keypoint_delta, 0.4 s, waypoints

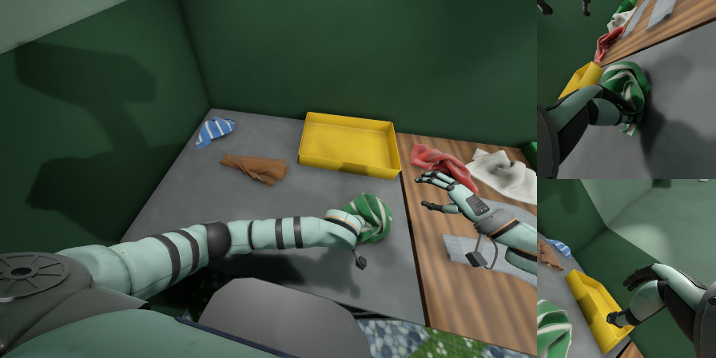R 381 431 262, -31 71 63, -31 -71 63, 53, tips 13 7 104, 18 72 105, 4 72 105. L 230 588 213, 2 100 1, -77 2 -64, 0, tips 12 -44 103, 20 -51 105, 4 -44 103. Base. Head 14 49. Camera 1383, -2 81 58, 100 3 0

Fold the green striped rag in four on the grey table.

R500500500502504498499497504t500500500i500500500m500500500 L499492500503500502504499501t505472483i496521491m500507497 B500500500 E499500
